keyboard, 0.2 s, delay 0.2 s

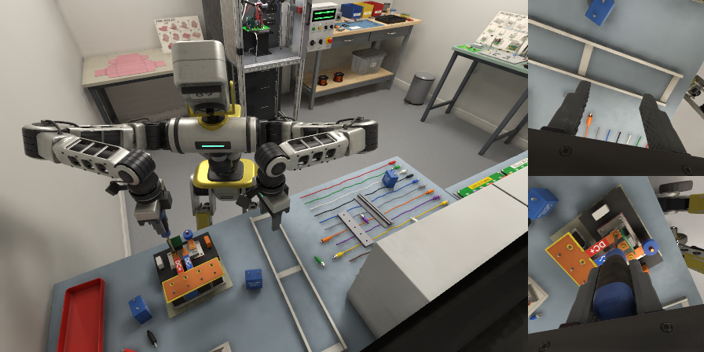R -277 574 409, -1 100 0, -13 0 99, 29. L 17 568 427, 0 100 0, -48 0 88, 55. Base. Camera 807, 0 69 72, 100 0 0

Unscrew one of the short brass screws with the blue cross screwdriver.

R> a1 q26 x29
